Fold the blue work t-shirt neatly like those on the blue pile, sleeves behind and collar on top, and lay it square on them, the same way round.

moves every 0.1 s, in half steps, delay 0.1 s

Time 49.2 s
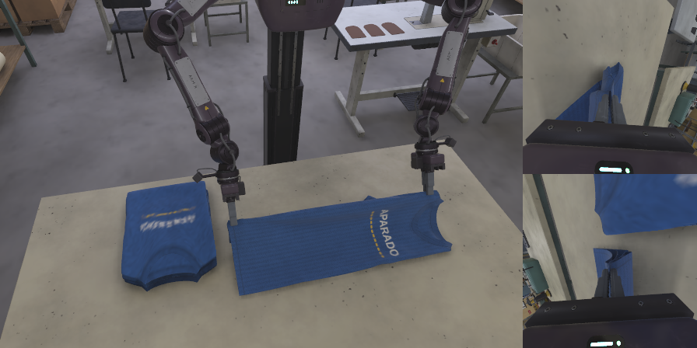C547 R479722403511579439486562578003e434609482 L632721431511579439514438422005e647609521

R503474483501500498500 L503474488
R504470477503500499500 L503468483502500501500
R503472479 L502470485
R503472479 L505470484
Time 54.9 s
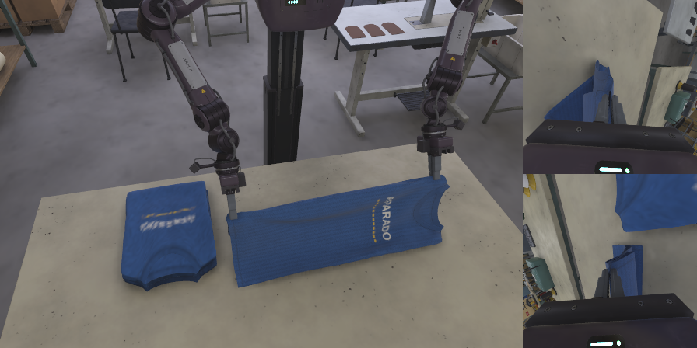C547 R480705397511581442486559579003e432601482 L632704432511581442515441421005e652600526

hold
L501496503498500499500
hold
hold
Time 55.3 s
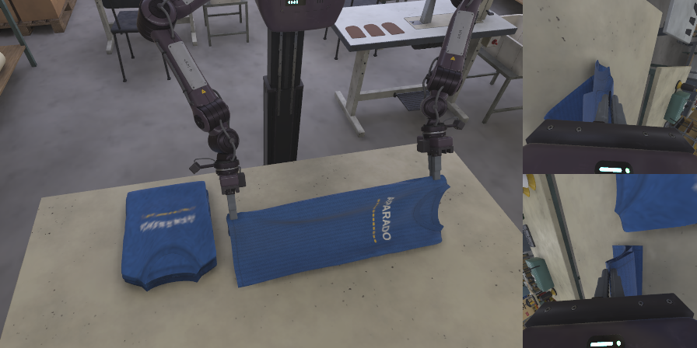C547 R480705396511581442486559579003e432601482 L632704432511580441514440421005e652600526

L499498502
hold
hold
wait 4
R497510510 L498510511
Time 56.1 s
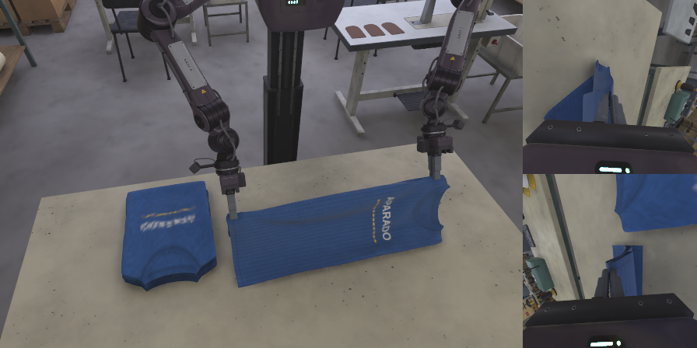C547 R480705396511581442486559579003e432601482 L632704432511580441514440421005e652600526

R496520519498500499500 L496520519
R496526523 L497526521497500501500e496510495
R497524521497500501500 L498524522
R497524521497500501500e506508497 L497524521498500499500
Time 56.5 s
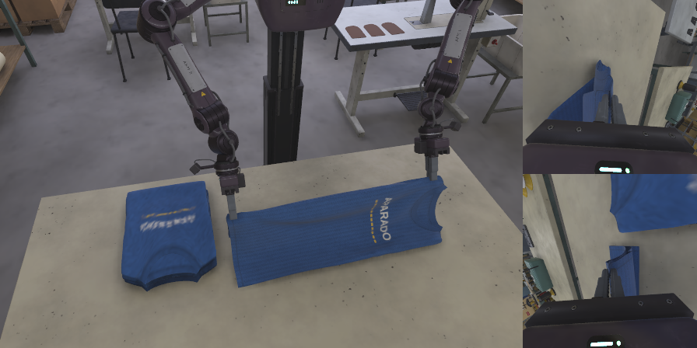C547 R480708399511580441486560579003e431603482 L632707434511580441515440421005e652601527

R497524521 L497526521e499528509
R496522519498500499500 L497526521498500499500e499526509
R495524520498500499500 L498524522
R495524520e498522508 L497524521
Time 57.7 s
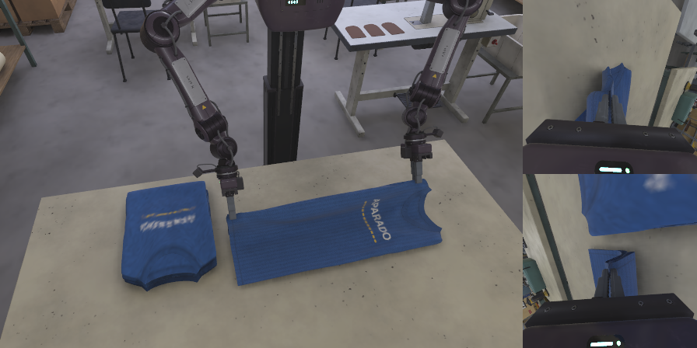C547 R477726412511578439487562577003e431612486 L629726447511578439514438423005e651611529

R496526523 L497524524497500501500e495520504
R497526521498500499500 L497524521
R497524521 L497526521498500499500
R496524523498500499500e500526512 L497526521
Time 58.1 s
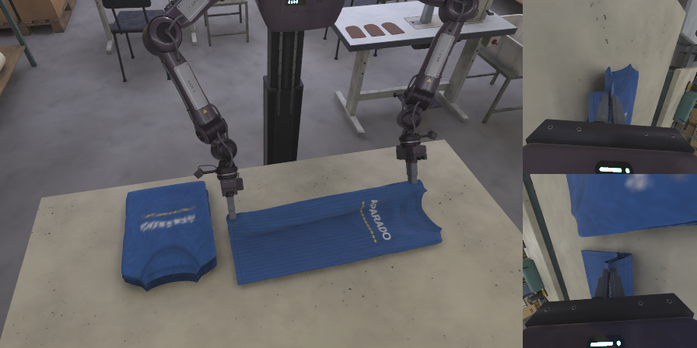C547 R477732416511578438486563576003e432616486 L629731451511577438514437424005e651616531

R495522520e498526515 L495522520498500499500
R496514514497500501500e503516506 L496512514
hold
hold
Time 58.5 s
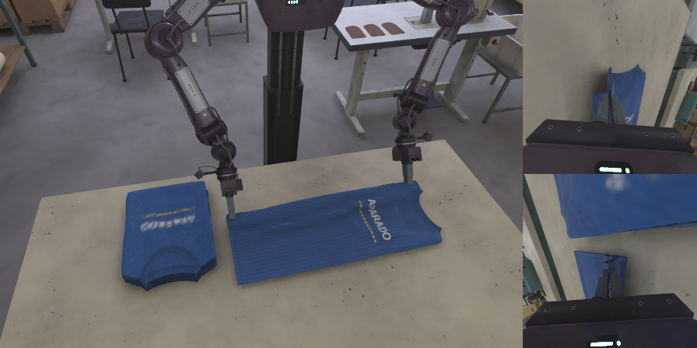C547 R476737420511577437487564575003e431620489 L628737455512577437514436424005e649619531

hold
hold
R499498502
hold
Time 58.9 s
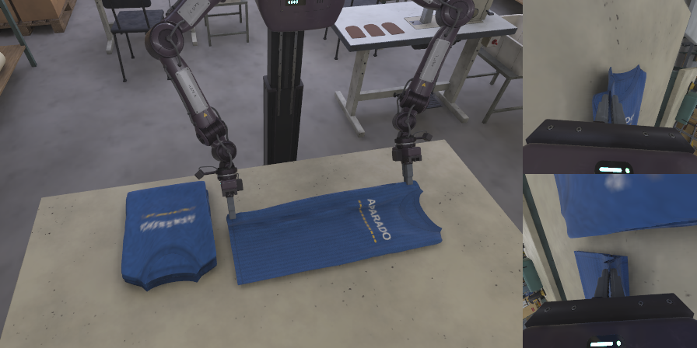C547 R476737420511577437486564575003e431620489 L628737455512577437514436424005e649619531

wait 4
R499502509 L499504509497500501500
R497508517 L498508515
R495510520498500499500 L496508519
R495508520 L497508517498500499500
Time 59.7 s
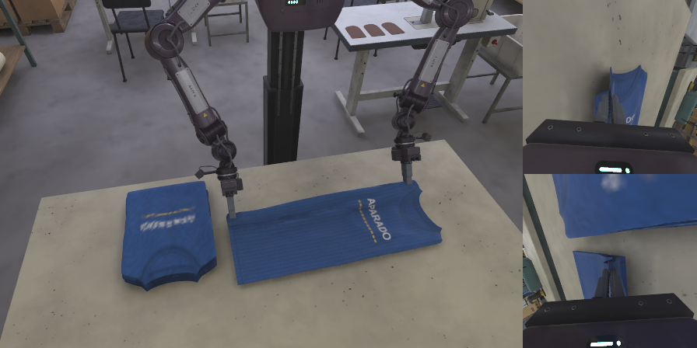C547 R476738421511577437486564575003e431621489 L628738456512576437514435425005e649620532

R495508520498500499500 L496510519e497516512
R496510519497500501500 L497510517498500499500e498518515
R498512515497500501500 L499512513498500499500
R500512512 L498512511496500500500
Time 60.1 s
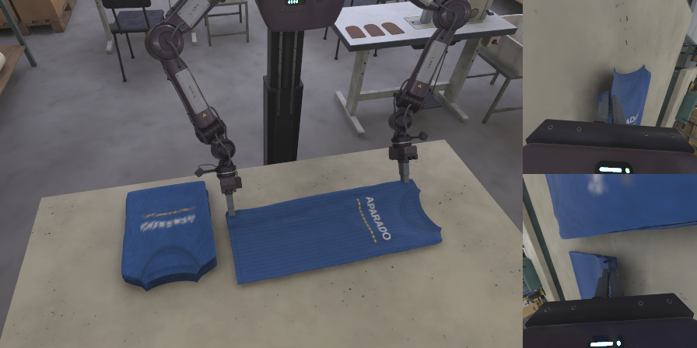C547 R475741425512576436487565575003e431622490 L627740460512576436514435425005e649622534

R499514509498500499500 L498514508
R498514508 L499516509
R497514510497500501500 L498514508
R498514511 L498512508498500499500
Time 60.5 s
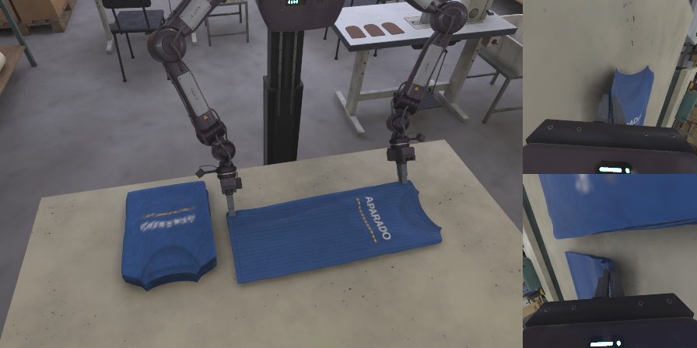C547 R475744427512575435487566574003e432625491 L627744462512575435514433427005e648625534

R500508507498500499500 L498508508
hold
hold
L502498501
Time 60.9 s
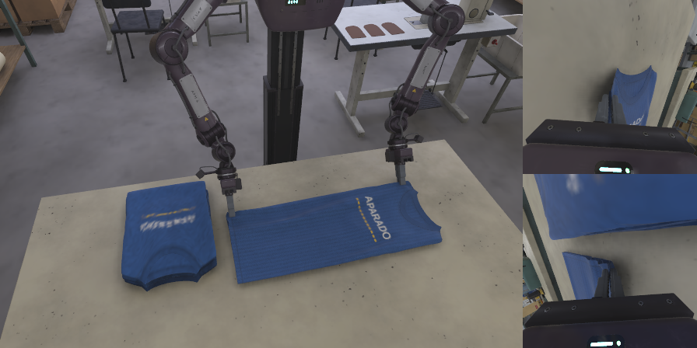C547 R474746428512574434487567573003e433626491 L626746463512574434513433427005e647627534

R499498502
hold
hold
L502500501
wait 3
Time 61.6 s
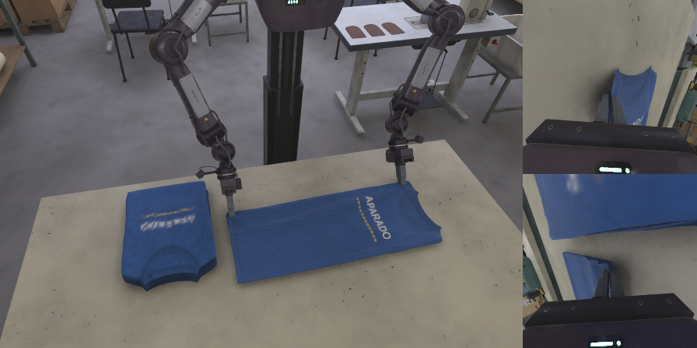C547 R474746428512574434487567573003e433626491 L627746463512574434513433427005e647627534

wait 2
R498500511 L498498511
R496500519 L497498517
R496498523e490504513 L497498521
R496498523e489506514 L497500521
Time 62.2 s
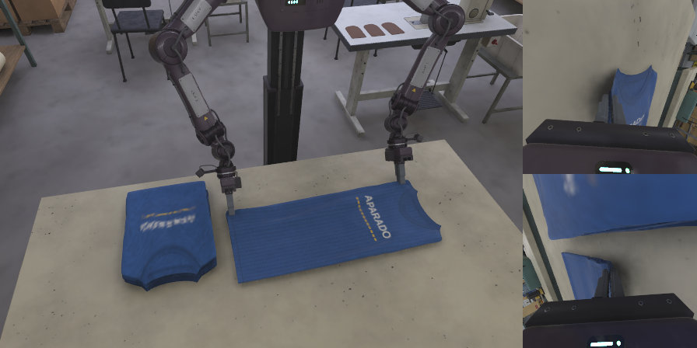C547 R474746431512574434487567573003e432626492 L626746465512574434513433427005e647627535

R496498523 L497500521
R497500521 L498500520
R497500521 L498500520
R497500521 L496500519
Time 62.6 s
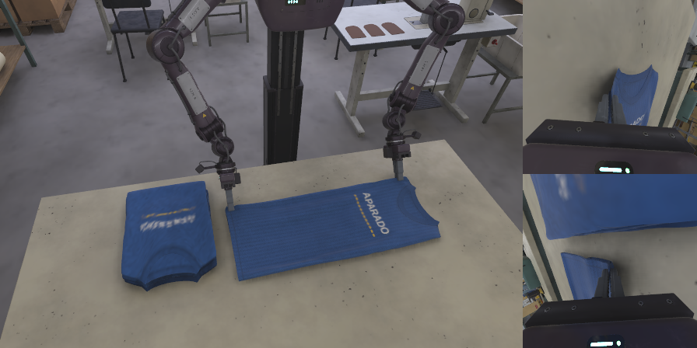C547 R473746435512574434487567573003e430627494 L626746469512574434513433427005e648626536

R495498520 L496498519e504504514
R495498520 L498498520e504506516
R496498514 L499498513e501504510
R499500506
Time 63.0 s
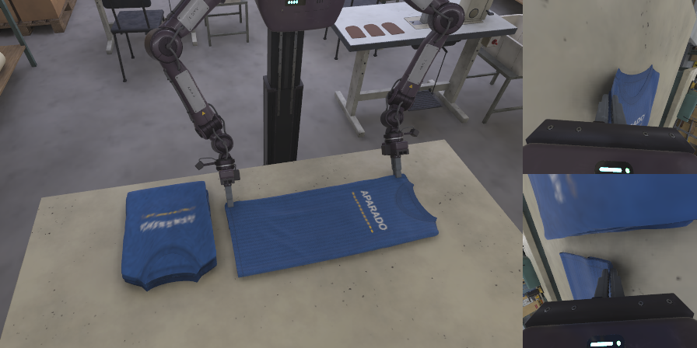C547 R472746439512574434487567573003e428627496 L625746473512574434513433427005e649627539

hold
hold
hold
hold
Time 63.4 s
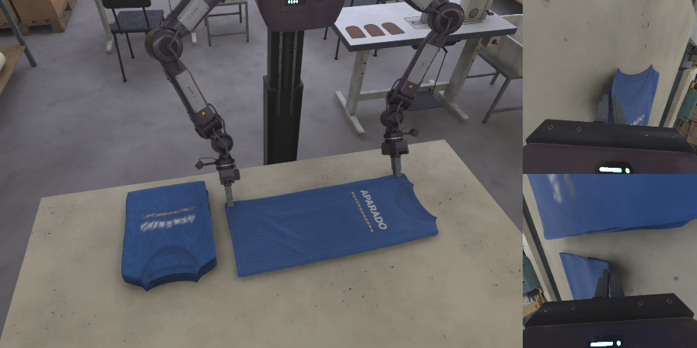C547 R472747439512574434487567573003e428627496 L625746473512574434513433427005e649627540

L498498503
hold
hold
R499498502
hold
hold
R499498502500500500520 L499498502500500500518
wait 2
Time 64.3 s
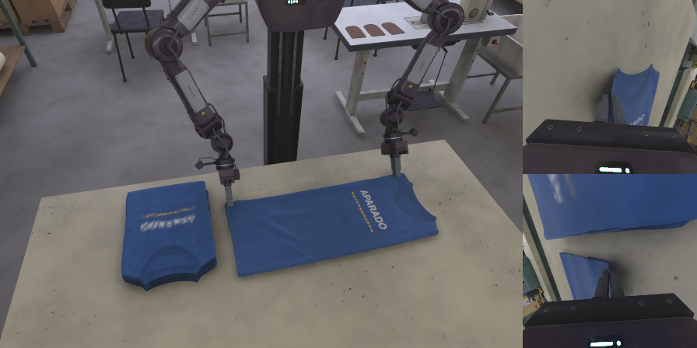C547 R472746439512575434487567573003e428627496 L625746473512574434513433427005e649627540

hold
hold
hold
R501498503
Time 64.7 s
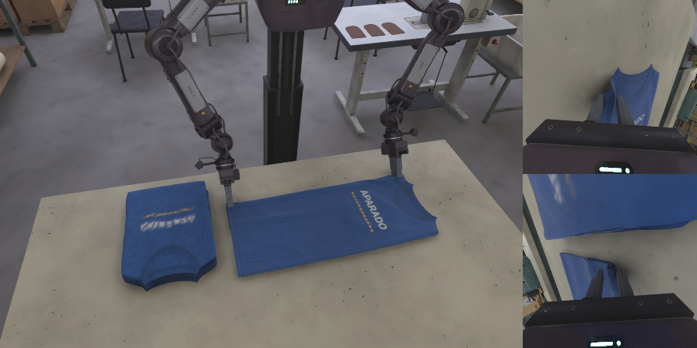C547 R472746439512575434487567573023e428627496 L625746473512574434513433427023e649627540

hold
R499496506 L498496508500500500503
R497490517 L496490519
R495484527500500500507 L495484527500500500504
R494476534502500501500 L495476532502500501500
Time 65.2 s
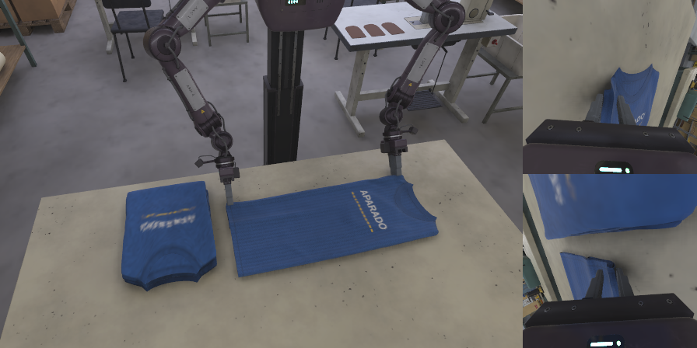C547 R472745442512575435487567573023e427626496 L624745475512574434513433427030e649626540

R493470535504500500513 L493470535504500500506
R493464535506500501500 L493462535506500501500
R496458530511500502512 L494458529510500503506
R496454523512500503500 L497456521512500503500
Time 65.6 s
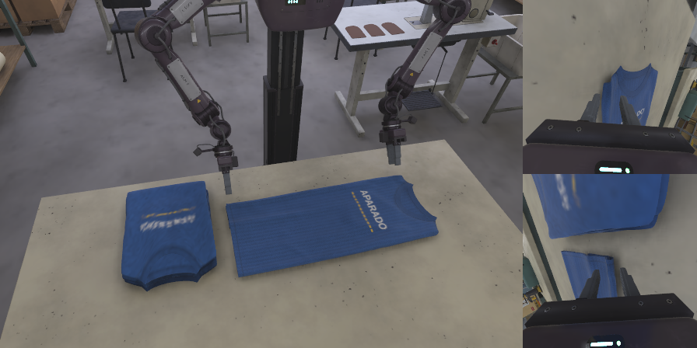C547 R471738449511577438486563576042e421620500 L623738482512577438514437424042e653621545

R497462512509500501500 L498464515511500502500
R499482506504500500500 L499482506
hold
L499500502
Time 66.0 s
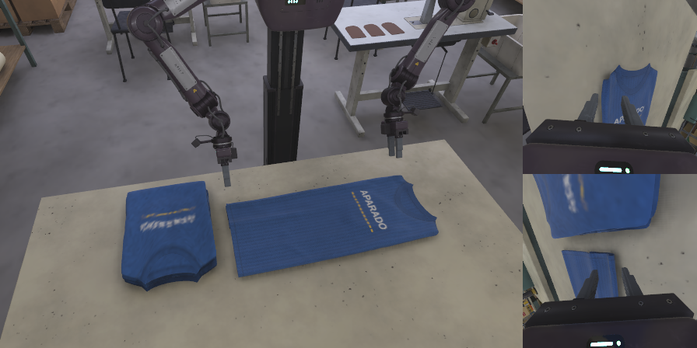C547 R470732451510581442486559580042e416614503 L623732485511581442515441420042e657614550

hold
hold
hold
hold
hold
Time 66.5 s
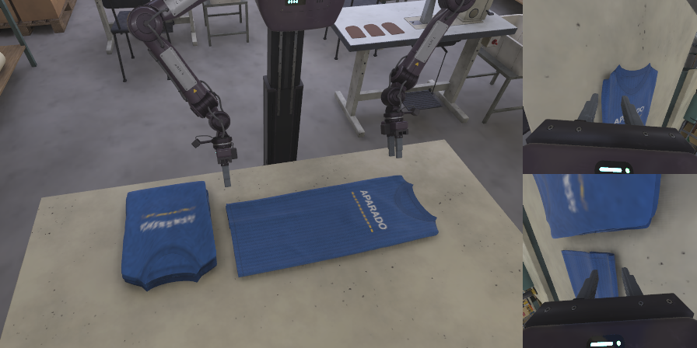C547 R470732451510581442486559580042e416614502 L623732485511581442515441420042e657614550

hold
R503490499501496503500 L496490502501496503500
R505480496501490505503 L493480500499490506503
R505472491502488508500 L489476498500484507500
R506472490502488508504 L488474497501482510505
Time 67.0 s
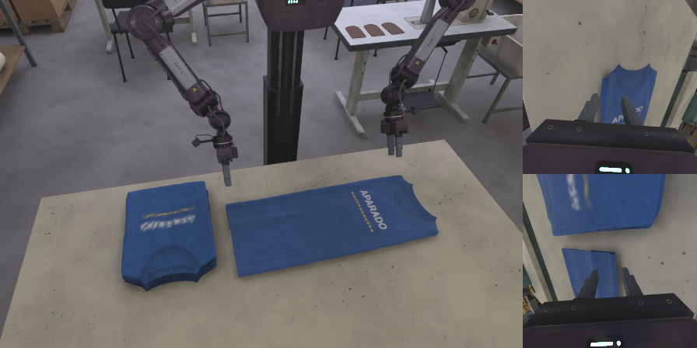C547 R471730451511581443482558579042e416613503 L622730485511581443519442421042e658613551

R507470488502486508500 L488472497501482510500
R508468486503486511500 L485470498501480510500
R511466486503484511500 L480468498500478512500
R512466484503482511504 L480468495500478512504
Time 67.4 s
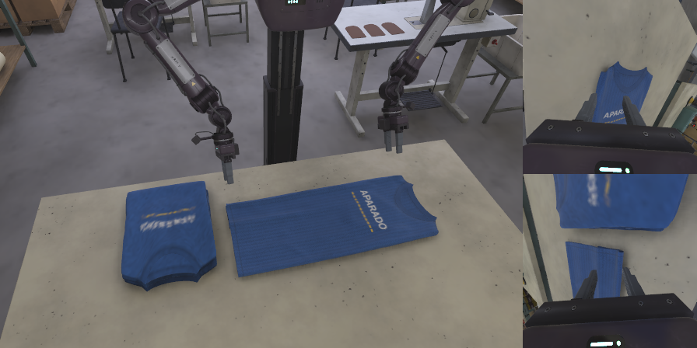C547 R472725448511583445471555578046e414609503 L619725484513582445532444424047e658611552

R513466482505482512500 L476468493502476513500e501494491
R513464478504482514503 L472466493501476514500e500494488
R515464474504480514500 L468466491501474514500
R515464474504478514500 L467466492503472515505
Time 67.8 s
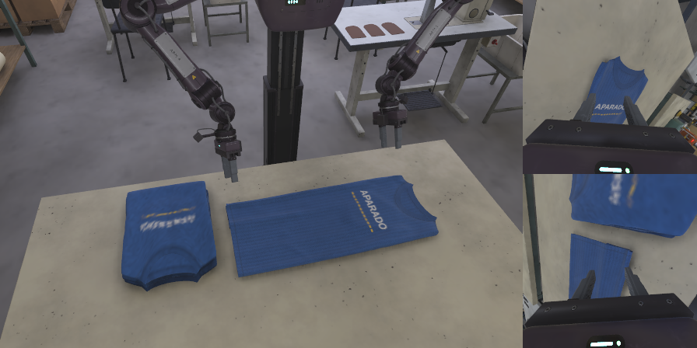C547 R475716443510586449454549574053e414605502 L614717482514584448553449432051e659610552

R516464472504478514500 L464466490503472515500
R520464470504478514505 L462466489501472514503
R520466466505478515500 L458468489501470514500
R520468466505478515503 L456470488502470517500
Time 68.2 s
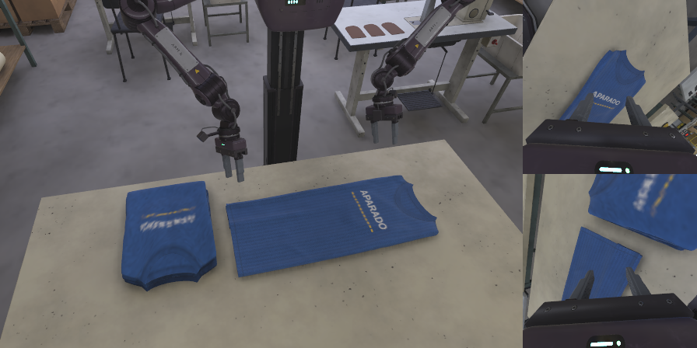C547 R479709437509588453438542566058e416603498 L606709479515586452571457445059e658611548

R521468464504478516500 L454470484502470517500
R522470462504478516500e535484456 L453470486503470515505
R523472460504478514500 L451472485503470515500e464534439
R523472460504478514505 L449474484503470515500e459532436
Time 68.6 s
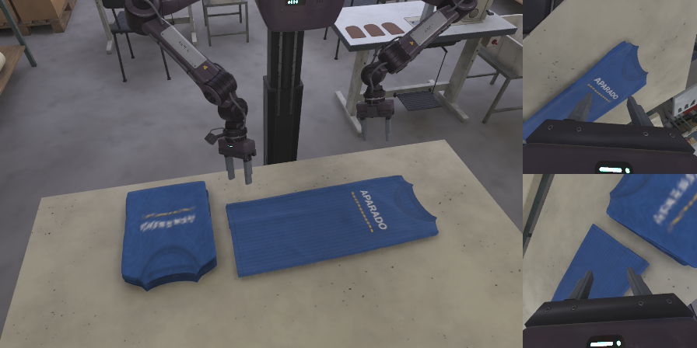C547 R484702428506590458423531555061e422600490 L596703476515589456587467462064e653618540

R523476460504478514500 L445476484503470515500e454532436
R524476459504478514500 L445478484503472515505e452520435
R524478459504480514500 L445478484501472514500e454500429
R525480457504480514504 L447480483502472513500e454484424
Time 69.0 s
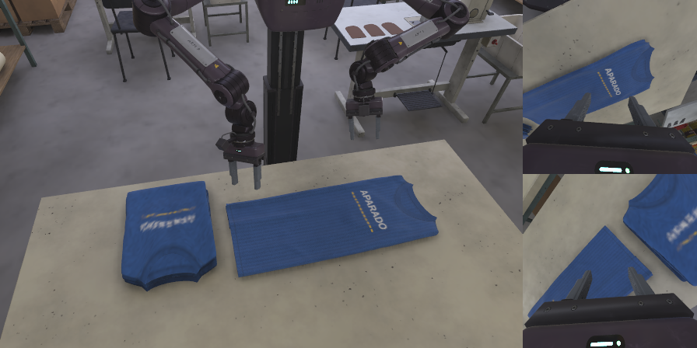C547 R489697419504592461412521542066e431597482 L584698471513591460596479482069e644623526

R524482459504480514500 L447482483502474513500e456476430
R523484460502482513500 L447484483502476513503e459470436
R521486464503484511500 L451484485500478512500e460472446
R520486466501486510503 L453486486500480512500e461476456
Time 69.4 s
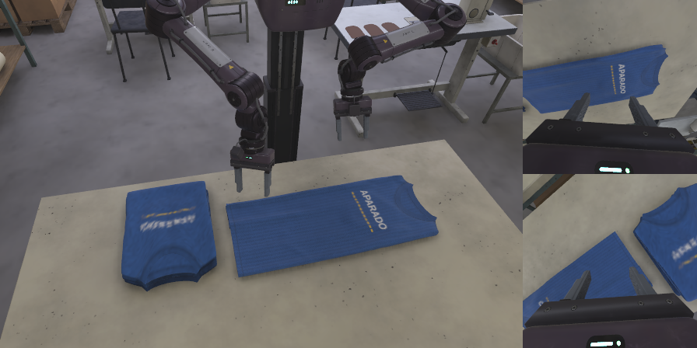C547 R494694410500593464405512530070e441595475 L573694468511592463599488499072e635619511

R521488468501486510500 L454488487501482510500e463476460
R520490470502486508500 L457488486501482510503e464472463
R516492472502488508500 L462490489501484510500e468480472
R513492478500490507500 L468492491500488507500e474512489
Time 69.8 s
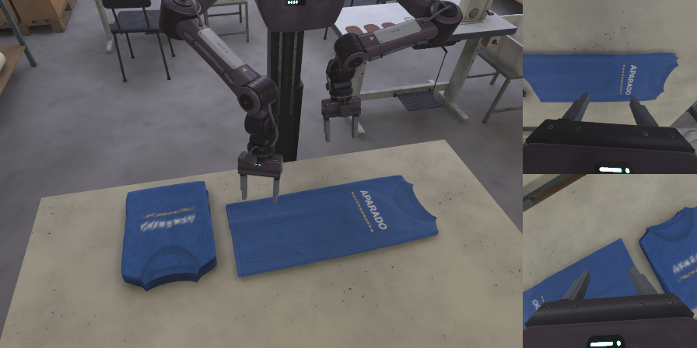C547 R498691402497594465402504519073e451594471 L563692464509593465599495514075e626613502

R509494489 L481496496500494504500e486524501
L495498501e496512502
R501498503500500500500
L501498503500500500500
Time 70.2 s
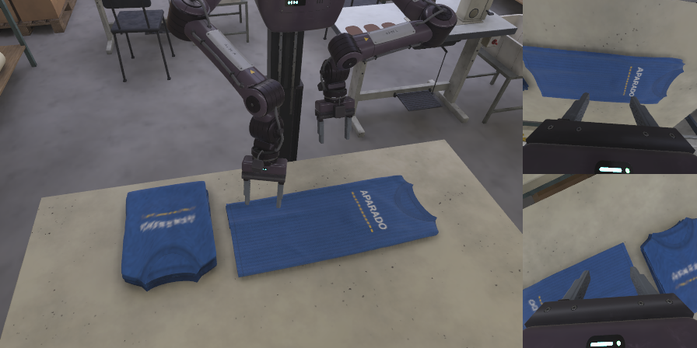C547 R501691397496594466401500513073e455594469 L557691462507594466598500522075e623615500

L501498503
hold
hold
hold
hold
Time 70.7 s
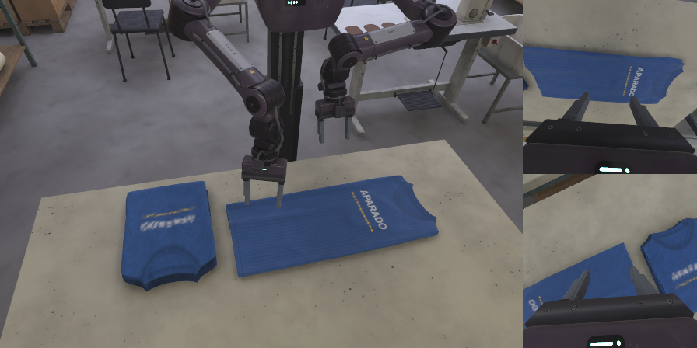C547 R501691397496594466401500513073e456594469 L557690462507594467598500522075e623615500

hold
L501498503
L497498501 B500500502
L493498500500502500500 B500500505
L491498499 B500500507
L488498500500504500500 B500500509
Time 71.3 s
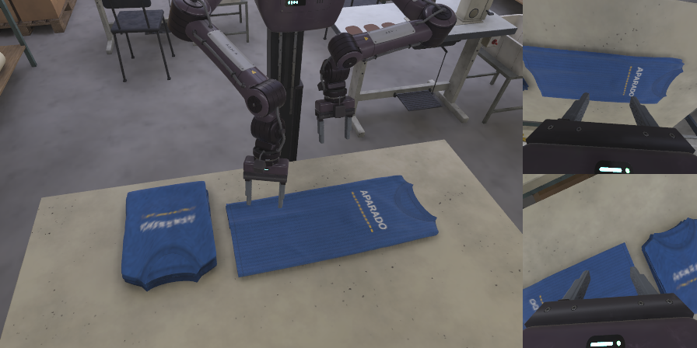C547 R502691397496594466401500512073e456594469 L557690461508594467598500522075e623615501

L484498500500506500500 B500500511
L480498497 B500500513
L479498496500504500500 B500500515
L476498497500508500500 B500500517
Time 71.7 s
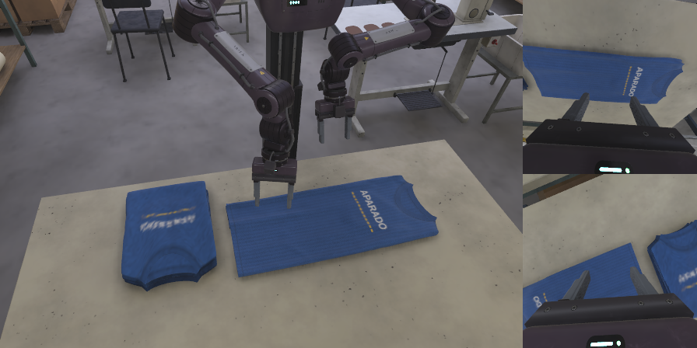C547 R508691396497594466400500509073e459594467 L557690461508594467597500522075e622615502

L473498497499508502500 B500500519
L472498495499508502500 B500500520
L471500497500508500500 B500500521
L468498496500508500500 B500500522
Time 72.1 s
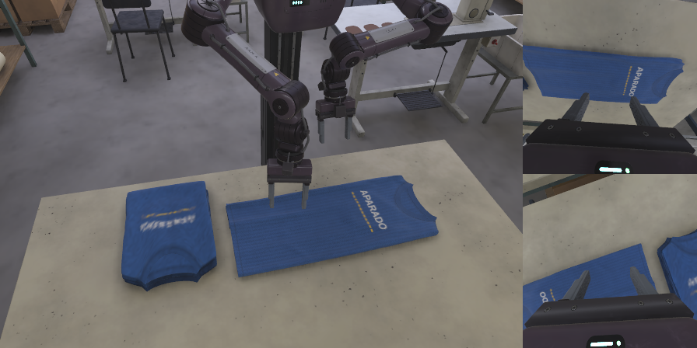C547 R518691395499594466400500503073e465594463 L558690461507594467598500522075e622616506

L468498496500510500500 B500500523
L467498494500510500500 B500500523
L467498494498508499500 B500500523
L465498495497508500500 B500500523
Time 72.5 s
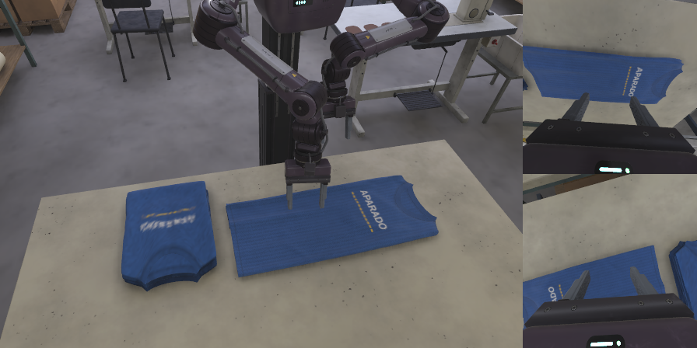C547 R531691395502594466400500496073e473594459 L558690461508594467598500522075e621616509

L467498495499510502500 B500500523
L469498496500510500500 B500500523
L469498495500508500500 B500500522
L470498496500508500500e479494488 B500500521
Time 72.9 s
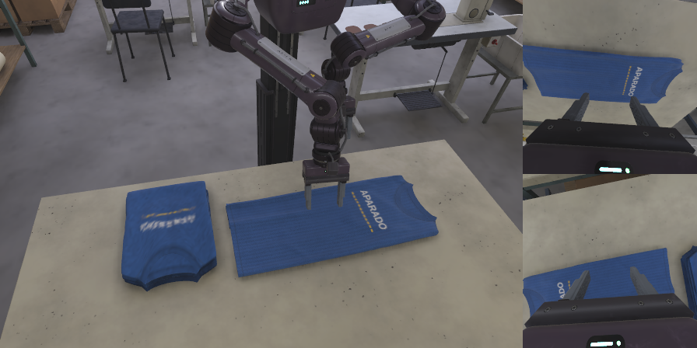C547 R543691396504594466401500489073e481594455 L558690462508594466598500522075e619616513

L473498496500508500500e483492489 B500500520
L473498495500508500500 B500500519
L476500498500506500500 B500500517
L479498498499506501500 B500500515
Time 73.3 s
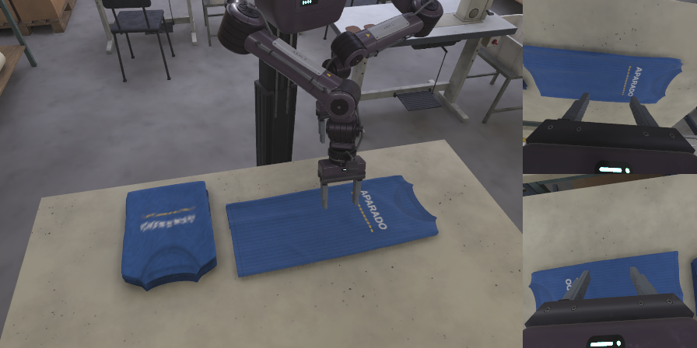C547 R553691397506594466401500483073e488594452 L558690462508594467597500522075e618615516

L482498498499506501500 B500500513
L483498499500504500500 B500500512
L487498500 B500500510
L491498502500502500500 B500500507
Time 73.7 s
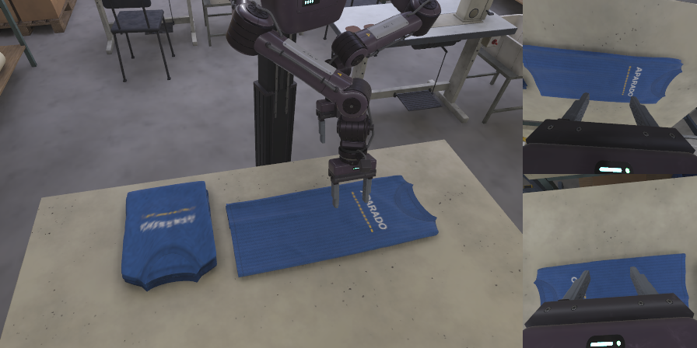C547 R560691398507594467402500479073e493594451 L558690462508594467597500523075e617615518

L494498502 B500500505
L497498503500502500500
hold
L500498503
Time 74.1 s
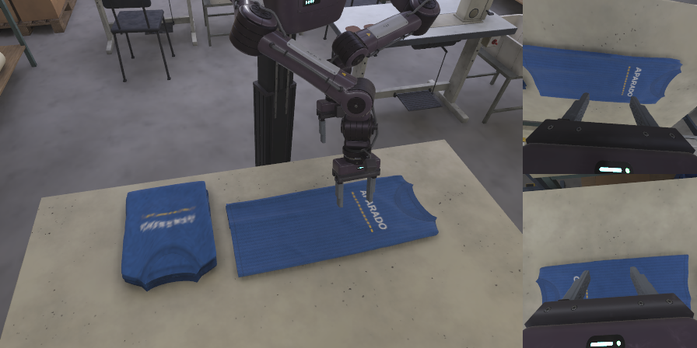C547 R562691398508594467402500478073e495594450 L559690462508594467597500523075e617615519

hold
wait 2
R501500504 L501502504
R501510504e508516501 L501510504e500512500
R500524503e508530501 L501524504e500526500
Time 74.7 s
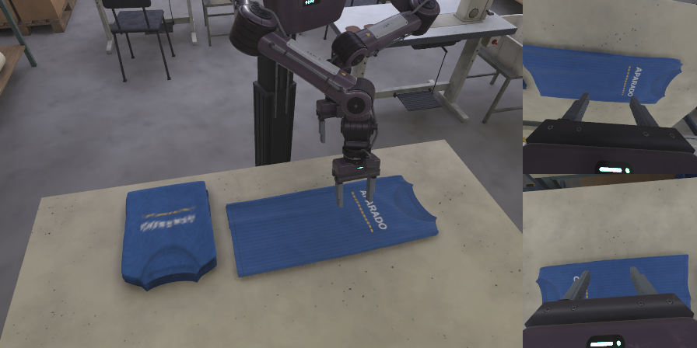C547 R562691398508594467402500478073e495594450 L558690462508594467597500523075e617616519

R500536503e508542501 L501536502e500538500
R500546503e508548501 L501546502e500544500
R501552504e510552502 L500552503e498548501
R501542504e508546501 L501544504e500544500
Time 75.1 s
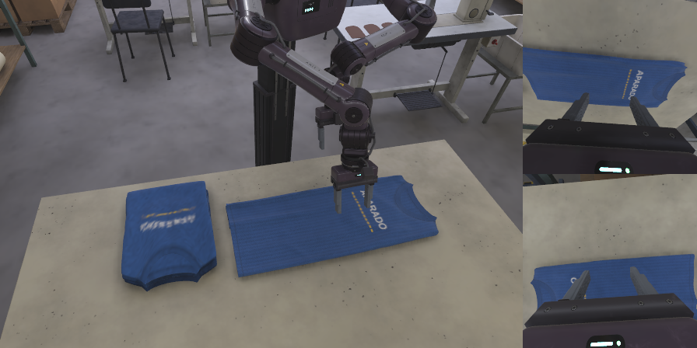C547 R562699398508594467402500478073e495602450 L558699462508594467597500523075e617623519

R500538503e508544501 L501538504e500542500
R498538504e506546501 L501538504e500542500
R498542504e507548502 L500542503e500542500
R500540503e508544501 L501540502e500540500
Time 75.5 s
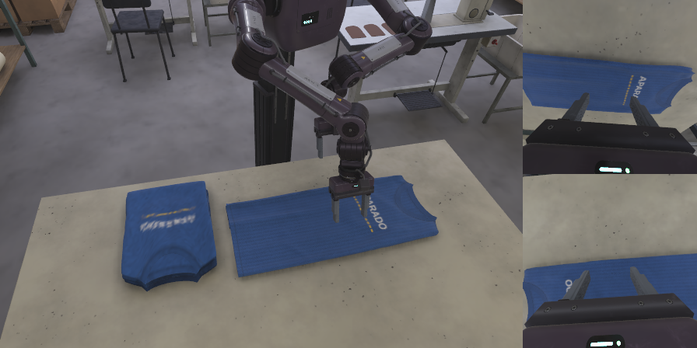C547 R562709398508594467402500478073e495611450 L558709462508594467597500523075e617633519

R503536503e508542501 L500536503e500540500
R503534503e508542501 L500536503e500540500
R500536503e506542501 L501538504e500540500
R498538504e506544501 L501540504e500540500
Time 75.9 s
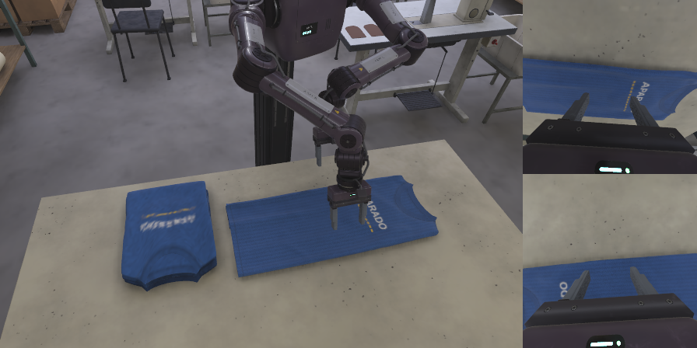C547 R562718398508594467402500478073e496620450 L558717462508594467597500523075e617642519

R500534503e506542501 L500534503e500538500
R500522503e506534501 L500522503e500532497
R500508503
hold
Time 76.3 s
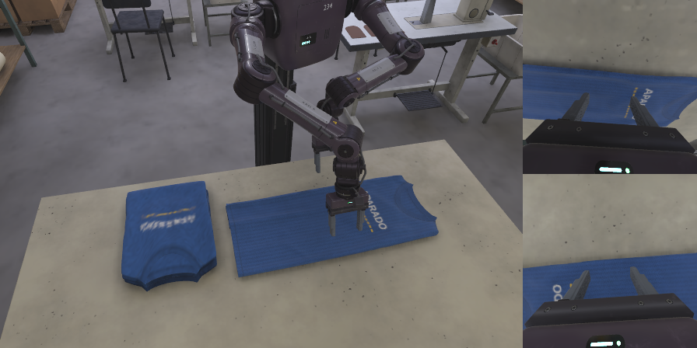C547 R562725398508594467402500478073e495628450 L558725462508594467597500523075e617650519

hold
L501502504
hold
L501502502
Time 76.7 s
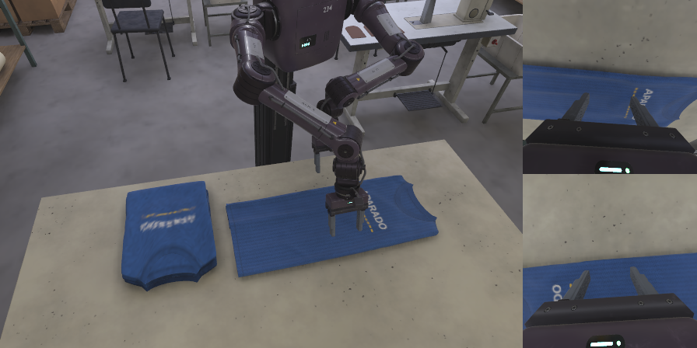C547 R562725398508594467402500478073e495629450 L558725462508594467597500523075e617650519

R501508502 L496508498
R500518500 L491518495
R499528498 L485528491
R499534496 L481534487
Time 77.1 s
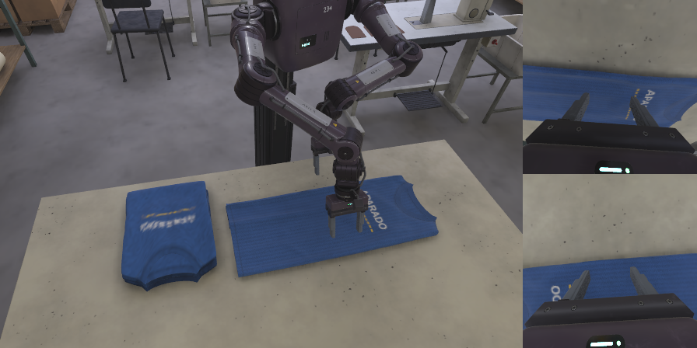C547 R562728398508594467402500478073e496630450 L557727461508594467597500523075e616651519

R501538494 L479538486
R501538494 L479540486
R502536496 L481540487
R500536497 L481536487
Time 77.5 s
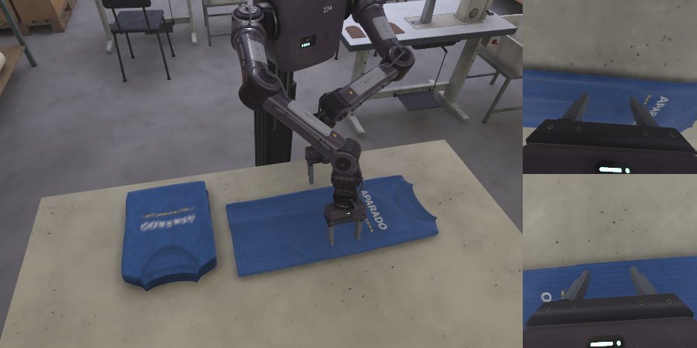C547 R562736396508594467402500478073e499635451 L553736457508594467597499523075e610655518

R499530496 L484530490
R500524497 L487526493
R500522500 L492524496
R501524504 L498524501
